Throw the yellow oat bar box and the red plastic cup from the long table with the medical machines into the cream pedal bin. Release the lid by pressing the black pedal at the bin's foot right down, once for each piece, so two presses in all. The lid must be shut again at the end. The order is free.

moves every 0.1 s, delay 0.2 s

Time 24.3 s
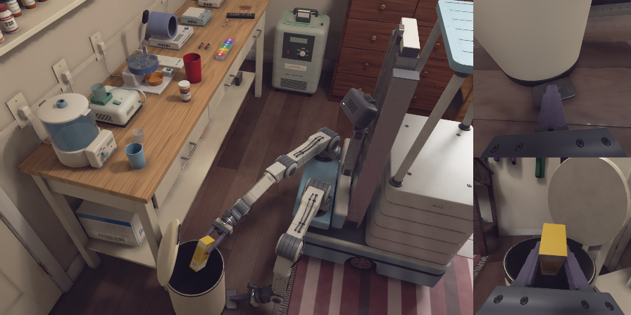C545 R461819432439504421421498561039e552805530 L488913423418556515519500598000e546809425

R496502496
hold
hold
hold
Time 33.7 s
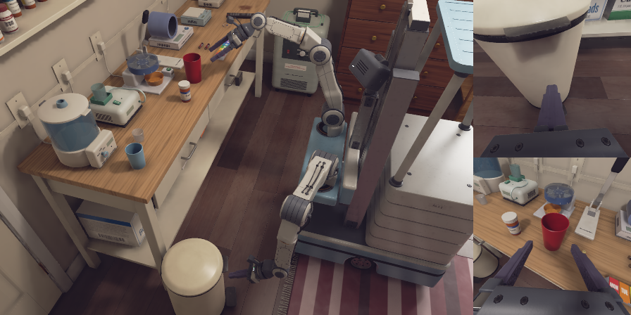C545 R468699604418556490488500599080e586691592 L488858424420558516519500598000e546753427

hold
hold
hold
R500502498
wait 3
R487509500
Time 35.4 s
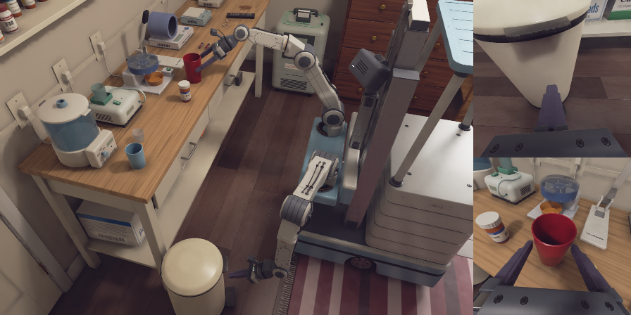C545 R449712603418556490488500599080e569699593 L488858424420558516519500598000e546753427

hold
hold
hold
R499501498500500500494
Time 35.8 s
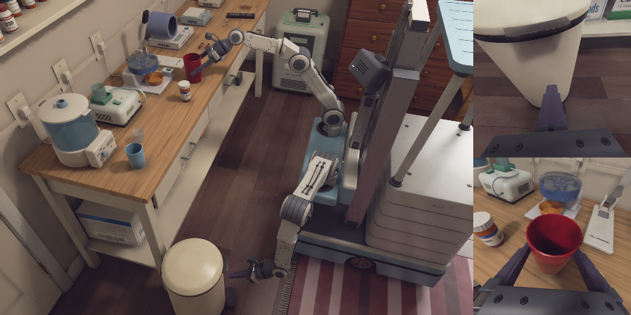C545 R445715602418556490488500599080e565701594 L488858424420558516519500598000e546753427

hold
R500501498500500500494
R500501499
R500498498
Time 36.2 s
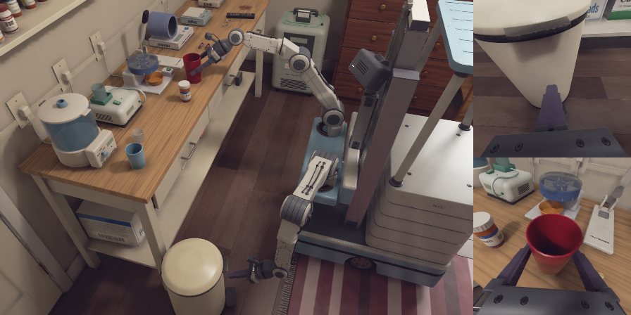C545 R445715602418556490488500599075e565701594 L488858424420558516519500598000e546753427

R504485495500499500494
R510471488500498500500
R520463473500496500500
R527465457501493499500
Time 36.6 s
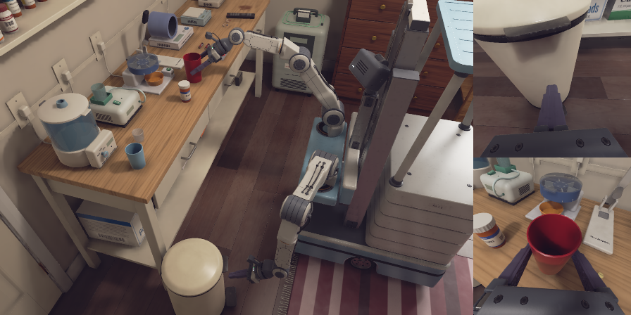C545 R445713602418556489487500599072e565701594 L488858424420558516519500598000e546753427

R532474443501491499500
R533485435501490498500
R534494431500488498500
R533500429500487498500
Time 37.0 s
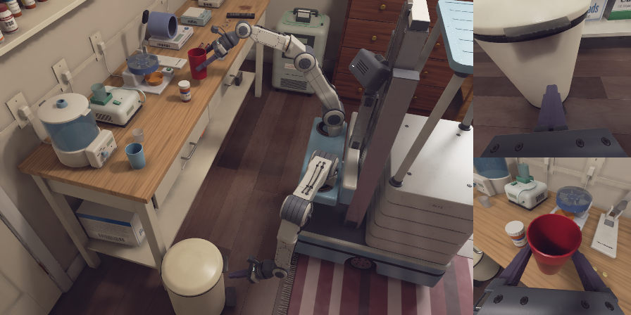C545 R452703591418556485482500598072e570698590 L488858424420558516519500598000e546753427

R532505427500484499500
R530509426500481499500
R528516426500479499500
R524521427500478499500
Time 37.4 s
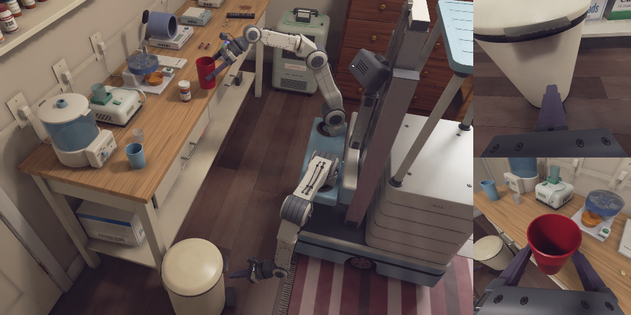C545 R464702567423557473466500594072e580693585 L488858424420558516519500598000e546753427

R519529429501480500500
R515535432501482500500
R510541435501485501500
R506545437501488501500
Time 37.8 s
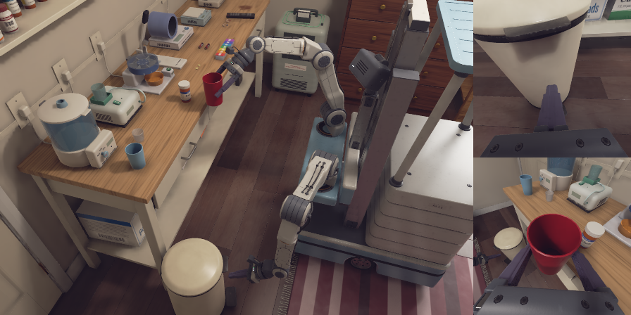C545 R472709545431557456446499584072e585691581 L488858424420558516519500598000e546753427

R503548439501490501500
R502550440501491501500
R502551441501491501500
R501551441501492501500
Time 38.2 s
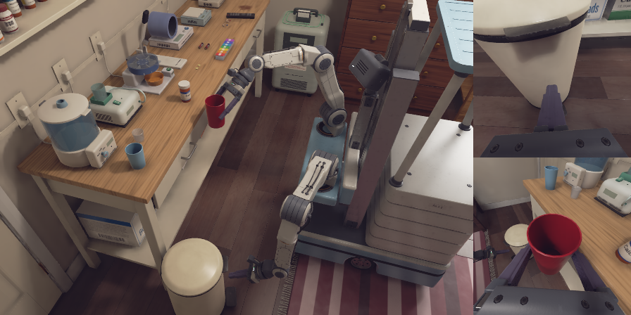C545 R474720527436557449436498577072e584692577 L488858424420558516519500598000e546753427

R501551442501492501500
R500550443501492501500
R500546449500493501500
R500539457500494501500
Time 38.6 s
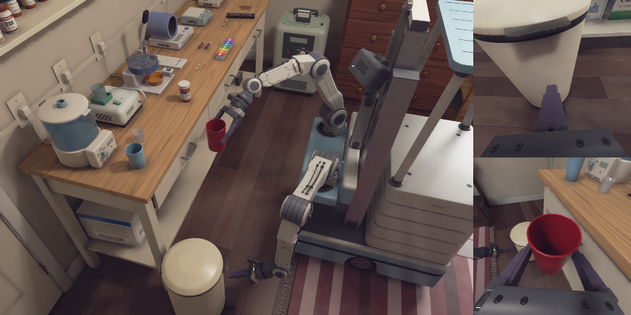C545 R475736509440557444430496571072e579695571 L488858424420558516519500598000e546753427

R500526471
R500514483
hold
hold
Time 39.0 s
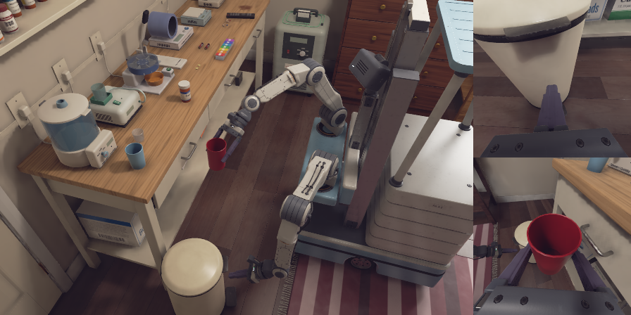C545 R475750495444557440425495566072e573699565 L488858424420558516519500598000e546753427

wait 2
R499501498 L500503499
R499505498e506500507 L499507499e500494503
R499512498e506506507 L499514499e500501503
R499521498e506514507 L499522499e500509503
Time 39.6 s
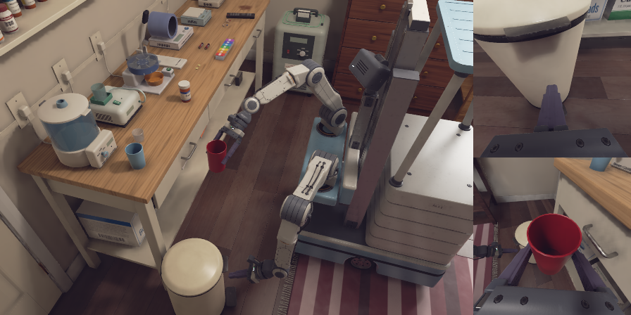C545 R475751494444556439425495565072e572700564 L488858424420558516519500598000e546753427

R499528499e505519507 L500529500e500516502
R499533499e505522507 L500534499e500521502
R499533499e505523506 L500535499e500522502
R499532498e505523506 L500534499e500520502
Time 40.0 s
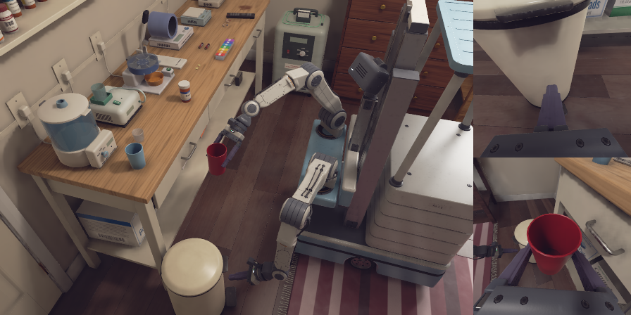C545 R475756494444556439424495565072e572705564 L488863424420558516519500598000e546758426

R499529498e505523507 L499530499e500517502
R499528498e506523507 L499529499e500516503
R499528499e506523507 L499529499e500516503
R499529499e506523507 L500531499e500517502
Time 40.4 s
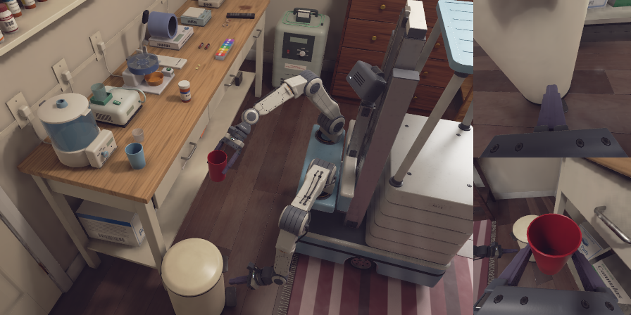C545 R475766494444556439425495565072e572714564 L488873424420558516519500598000e546768426

R499528499e506523507 L500530499e501516502
R499528498e506523506 L500530499e501516502
R499527498e506523506 L500529499e501516502
R500528498e506523506 L500530499e500517502
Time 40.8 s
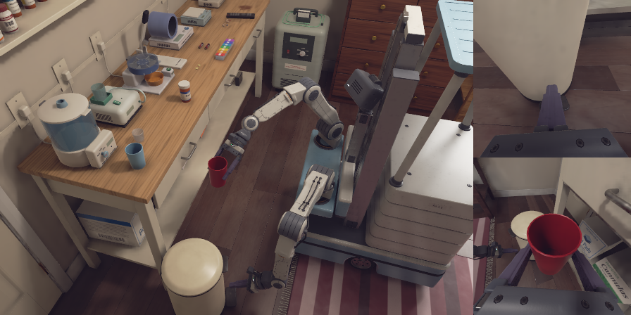C545 R475775494444556439425495565072e572722564 L488882424420558516519500598000e546777426

R500528499e506523506 L500530499e500517502
R500528499e506523506 L499529500e500516503
R499528499e505524506 L499529500e500516502
R499526499e505524506 L499528500e501515503
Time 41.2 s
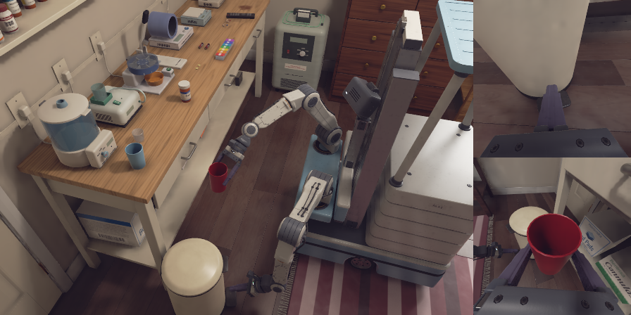C545 R475784494444556439425495565072e572731564 L488891424420558516519500598000e546786426

R499522499e506524506 L500524499e501511503
R499515499e506516506 L500517499
hold
hold
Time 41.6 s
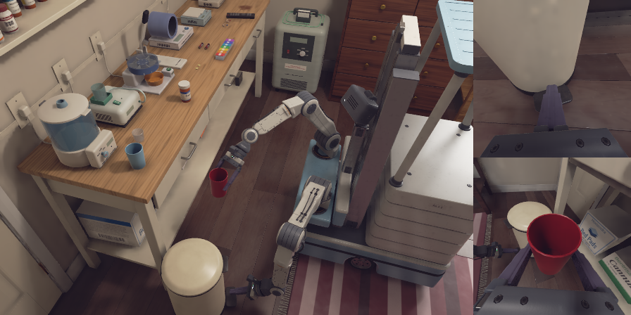C545 R475792494444556439424495565072e572740564 L488899424420558516519500598000e546794426

hold
hold
L499508499
L499514500
L499516500
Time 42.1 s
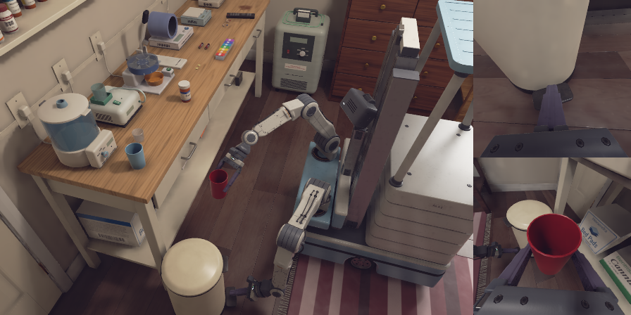C545 R475794494444556439425495565072e573743564 L488901424420558516519500598000e546796427

L499516500
L499513499
L499512499
L500511499
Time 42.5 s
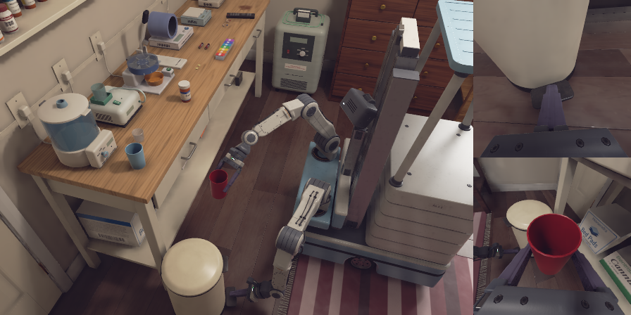C545 R475794494444556439425495565072e573743564 L488905424420558516519500598000e546799426

L500513500
R499501498 L501517500
L501521501500500499500
L502524502
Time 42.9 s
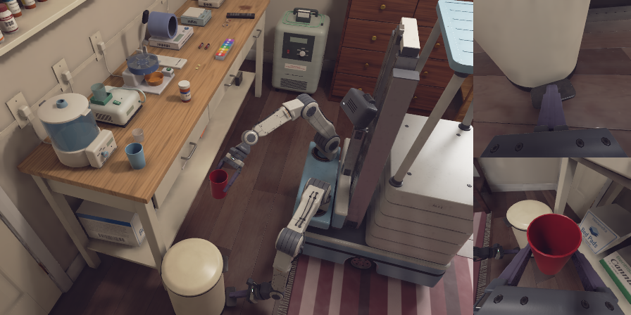C545 R475794494444556439425495565072e573743564 L487906424419557516519500598000e546801426

L502526502
L502527502
L501526502
L501522502
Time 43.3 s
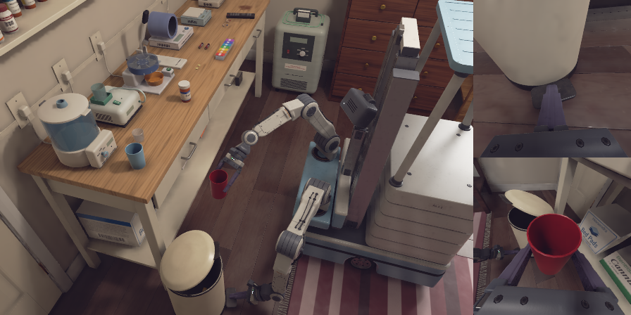C545 R475794494444556439425495565072e573743564 L487909423418555516519501598000e546805425

hold
hold
hold
hold
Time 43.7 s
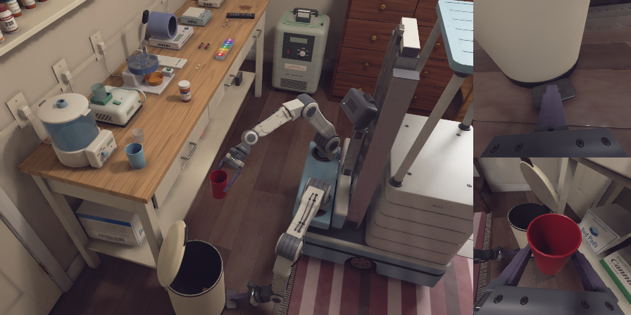C545 R475794494444556439425495565072e573743564 L487912423418555515519501598000e546809425

hold
hold
R496502487498499500500 L501515503
R493503474496498501500 L501516502
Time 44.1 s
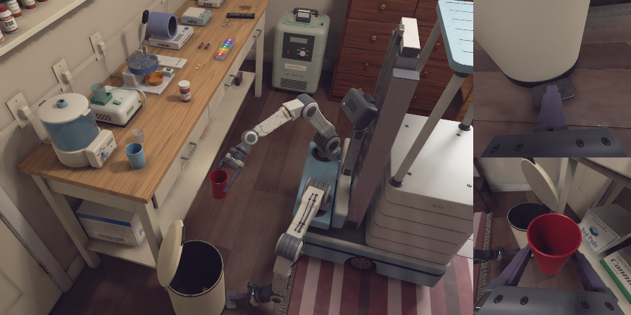C545 R475794494444556439425495565072e573743564 L487913423418555515519501598000e546809425

R488505459494497503500
R485504449491496506500
R482503444490496507500
R481502442488496508500
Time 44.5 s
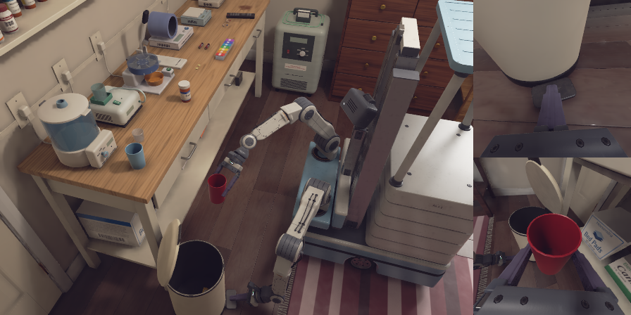C545 R473795486444553436423497564072e570745562 L488913423418555515519501598000e546809425

R481502441488496509500
R480503441487497509500 L500514503
R481505441487497509500
R481508442487498508500
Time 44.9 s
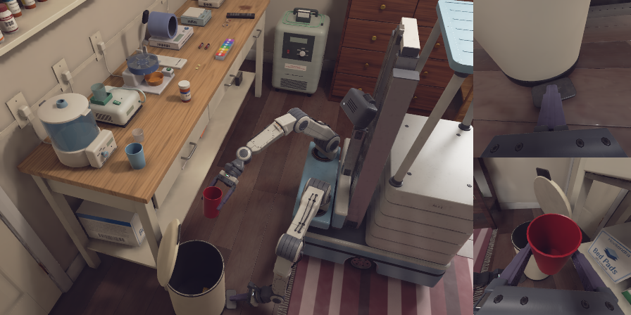C545 R468795469444540428421498561072e563754553 L488913423418555515519501598000e546809425

R483513444488498508500
R484519446488499508500
R486527449489500508500
R488534453489501507500
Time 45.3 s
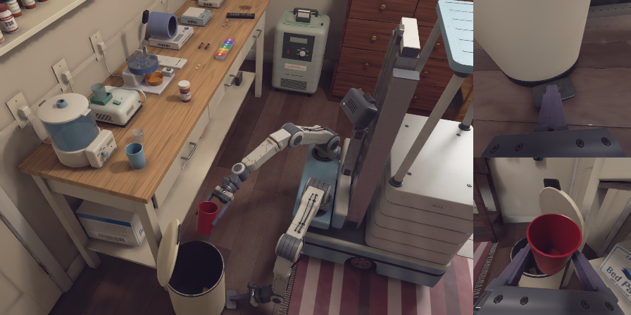C545 R464797453443526422419499559072e557768544 L487913423418555515519501598000e546809425

R491539459491502506500
R494542466492502505500
R496541473494502504500
R497537480496503503500
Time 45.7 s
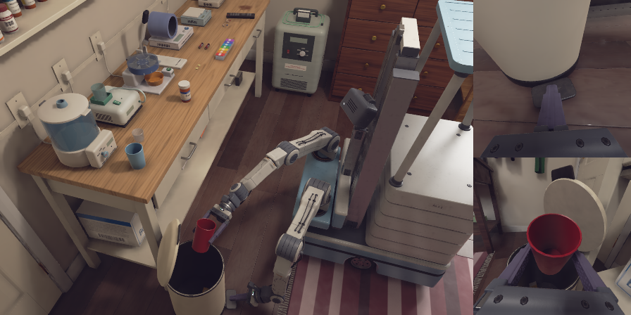C545 R461808438441512420420500560072e553787535 L487913423418555515519501598000e546809425

R498526487
hold
hold
R496504496
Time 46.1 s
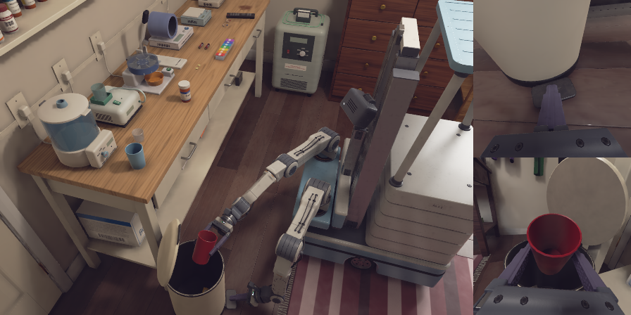C545 R461818432439506421421500562072e553803530 L487913423418555515519501598000e546809425

hold
hold
hold
R497502497500500500510
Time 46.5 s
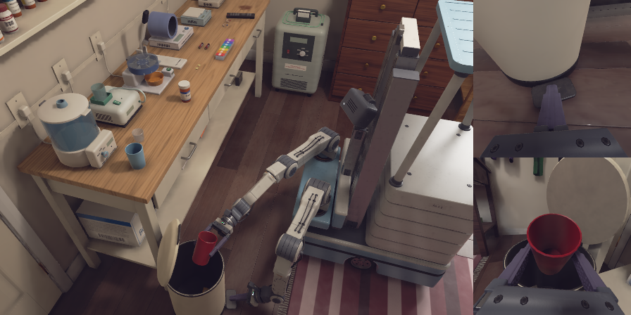C545 R461819432438506422422500562072e553804530 L487913423418555515519501598000e546809425

hold
hold
hold
hold
